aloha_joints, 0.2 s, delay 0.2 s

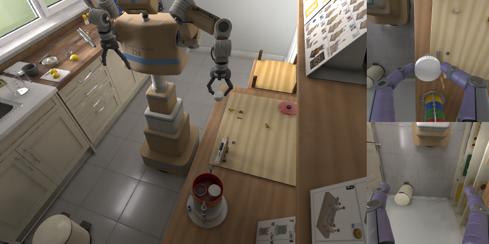R joints 153 -14 -124 71 -64 73 83, 345 -29 392, 0 0 -100, 0 100 0, 126, tips 0 -74 146, 0 74 147. L joints 142 -1 112 101 57 47 80, 317 504 293, 0 0 -100, -8 100 0, 41, tips 0 29 146, 0 -28 146. Torso joints 575. Base. Camera 1100 635 957, -62 -27 -74, -32 94 -7
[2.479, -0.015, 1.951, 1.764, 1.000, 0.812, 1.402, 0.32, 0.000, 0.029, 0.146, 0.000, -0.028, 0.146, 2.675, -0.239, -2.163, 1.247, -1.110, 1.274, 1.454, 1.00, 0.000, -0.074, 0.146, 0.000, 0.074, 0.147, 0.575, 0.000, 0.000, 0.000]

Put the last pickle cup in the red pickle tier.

[2.481, -0.015, 1.949, 1.767, 1.000, 0.812, 1.400, 0.20, 0.000, 0.012, 0.141, 0.000, -0.005, 0.138, 2.677, -0.238, -2.160, 1.249, -1.111, 1.273, 1.455, 1.00, 0.000, -0.074, 0.146, 0.000, 0.074, 0.147, 0.575, 0.045, 0.004, 0.000]
